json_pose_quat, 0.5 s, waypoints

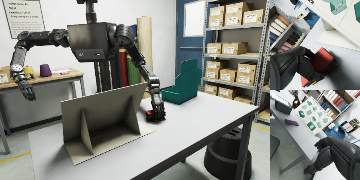R 322 -321 962, 6 12 -99, 42 90 14, 73, tips 13 -3 105, 17 82 106, 3 82 105, -10 82 102, -23 82 89. L 152 409 837, 0 0 -100, -90 -43 0, 49, tips 13 -7 105, 18 -69 105, 4 -69 105, -11 -69 103, -23 -67 92. Base. Camera 1096 575 1281, -92 -28 -29, -28 96 -5
{"right": {"position": [0.322, -0.321, 0.962], "rotation": [0.017, 0.216, 0.974, 0.067], "gripper": 0.073, "thumb": [0.013, -0.003, 0.105], "index": [0.017, 0.082, 0.106], "middle": [0.003, 0.082, 0.105], "ring": [-0.010, 0.082, 0.102], "little": [-0.023, 0.082, 0.089]}, "left": {"position": [0.152, 0.409, 0.837], "rotation": [0.001, -0.846, 0.533, -0.001], "gripper": 0.049, "thumb": [0.013, -0.007, 0.105], "index": [0.018, -0.069, 0.105], "middle": [0.004, -0.069, 0.105], "ring": [-0.011, -0.069, 0.103], "little": [-0.023, -0.067, 0.092]}, "base": [0.000, 0.000, 0.000]}

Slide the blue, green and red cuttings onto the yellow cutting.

{"right": {"rotation": [0.017, 0.221, 0.973, 0.064], "little": [-0.024, 0.082, 0.089]}, "left": {"position": [0.153, 0.409, 0.820], "gripper": 0.035, "thumb": [0.011, -0.024, 0.103], "index": [0.018, -0.061, 0.105], "middle": [0.004, -0.065, 0.104], "ring": [-0.011, -0.066, 0.102], "little": [-0.023, -0.066, 0.092]}}
